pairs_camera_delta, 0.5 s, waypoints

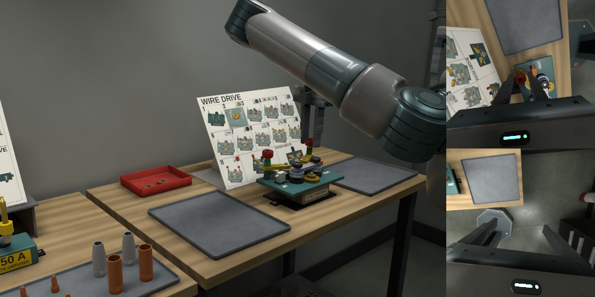R 697 -204 1331, -1 96 28, 89 -12 44, 128. L 268 -22 1331, -1 96 29, 54 25 -80, 41. Base. Camera 499, 1 -96 -29

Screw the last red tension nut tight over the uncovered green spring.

R: position x=+0 y=+0 z=+0 rotation rx=+0.1 ry=+0.0 rz=+0.0 | L: position x=+0 y=+0 z=+0 rotation rx=-0.2 ry=+6.2 rz=+1.9 grip=-40 | base forward=+0 left=+0 turn_left=+0.0
